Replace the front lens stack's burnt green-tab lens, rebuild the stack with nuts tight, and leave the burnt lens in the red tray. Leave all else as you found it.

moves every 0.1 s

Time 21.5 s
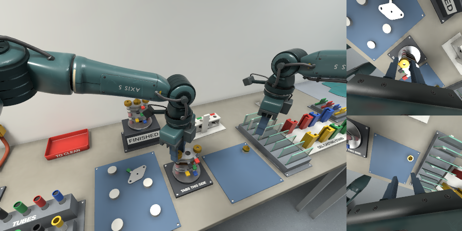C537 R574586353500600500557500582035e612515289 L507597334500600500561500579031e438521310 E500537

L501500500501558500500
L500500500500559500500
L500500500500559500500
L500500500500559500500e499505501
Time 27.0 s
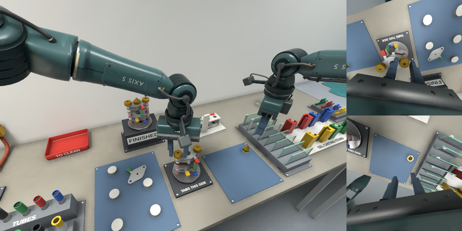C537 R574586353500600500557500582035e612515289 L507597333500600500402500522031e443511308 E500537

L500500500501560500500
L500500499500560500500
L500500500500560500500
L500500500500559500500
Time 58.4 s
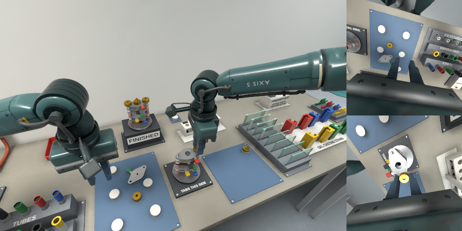C537 R523596340500600500472500596025e586517307 L460588307500600500407500464026e389546287 E500537

R500500500500439501500
R500500500500438501500e504506500
R500500500501438500500
R500500499501439500500
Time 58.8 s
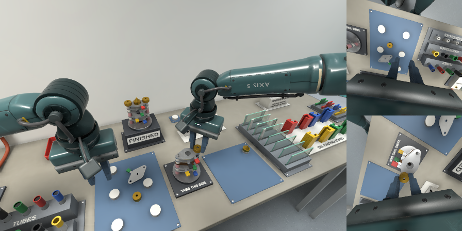C537 R522595340500600500407500538025e587520307 L460588307500600500407500464026e389546287 E500537

R500500499500439501500
R501500499500439501500
R501499499500438501500
R501499499500439500500e502504500
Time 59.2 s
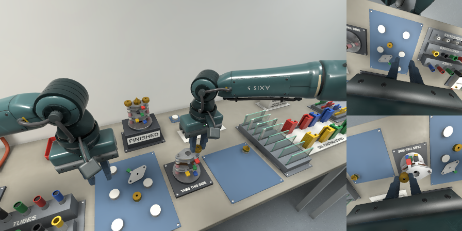C537 R522595340500600500412500452025e589524307 L460588307500600500407500464026e389546287 E500537

R501499499500439500500
R502499499500438500500
R502499500500438500500
R502499500500439500500e502504500
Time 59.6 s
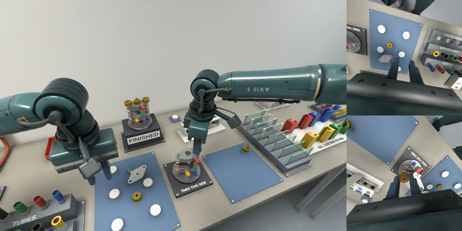C537 R522595340500600500482500402025e589527308 L460588307500600500407500464026e389546287 E500537

R502499500500439500500
R502499500500439500500
R502499501500439500500
R502499501501439501500e503502499
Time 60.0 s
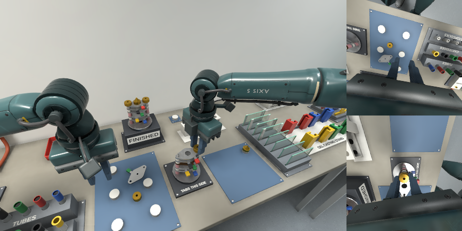C537 R522595340500600500564500423025e590529308 L460588307500600500407500464026e389546287 E500537

R502499501501439501500
R502499501501438500500
R502499502501439500500
R502499502501439500500
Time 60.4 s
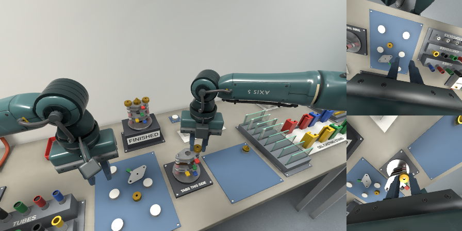C537 R522595340500600500600500502025e590530308 L460588307500600500407500464026e389546287 E500537

R501499502501439500500e500501500
R501499502501439501500
R501499502501443501510
R501499502500463501506
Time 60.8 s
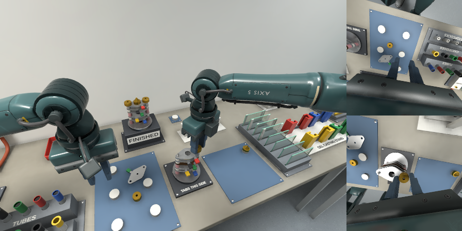C537 R523595340500600500566500575033e590532308 L460588307500600500407500464026e389546287 E500537

R500500501500486500500
hold
hold
hold
